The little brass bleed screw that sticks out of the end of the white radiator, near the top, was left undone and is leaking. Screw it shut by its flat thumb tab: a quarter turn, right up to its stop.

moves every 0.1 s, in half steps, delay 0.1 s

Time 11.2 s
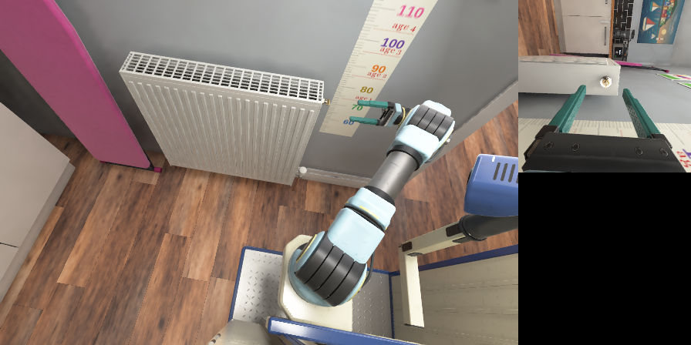C564 R593681400401502512498400507070e606626340

hold
hold
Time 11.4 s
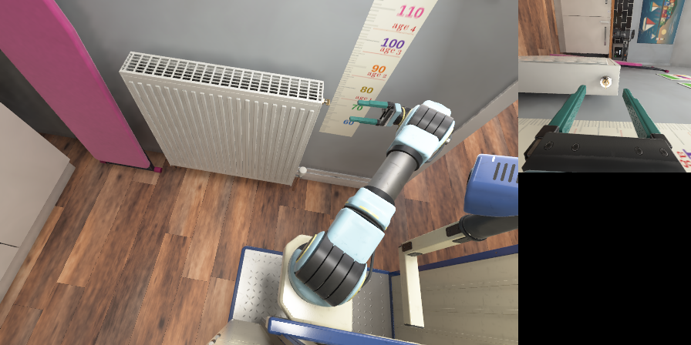C564 R593681400401502512498400507070e606626340

hold
hold
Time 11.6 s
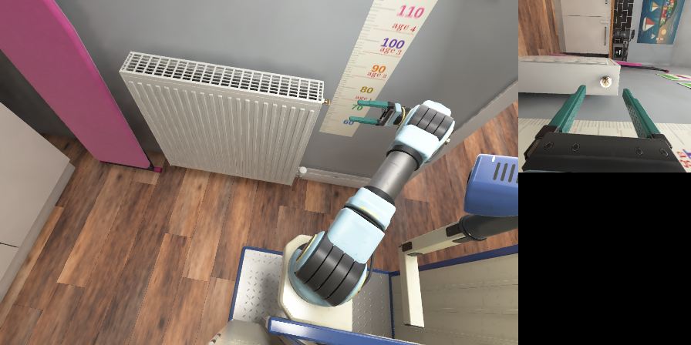C564 R593681400401502512498400507070e606626340

hold
hold
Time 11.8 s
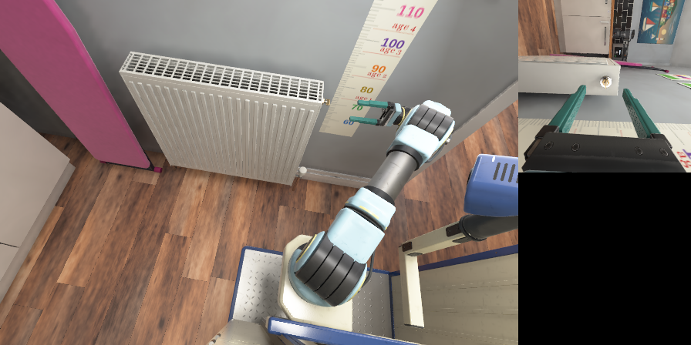C564 R593681400401502512498400507070e606626340

hold
hold
